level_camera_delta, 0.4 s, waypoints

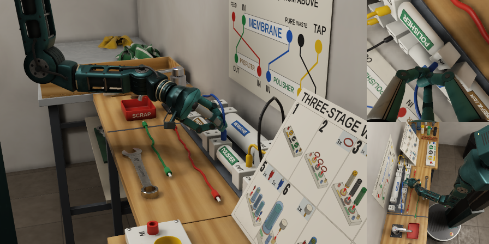R 82 450 1175, 79 60 -5, -24 39 89, 4, tips 0 -4 149, -13 -8 128, -11 6 152. Base. Camera 538, -1 34 94, 100 3 0

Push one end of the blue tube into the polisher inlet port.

R500497500500500499507t500493500i501501500m497502500 B500500500
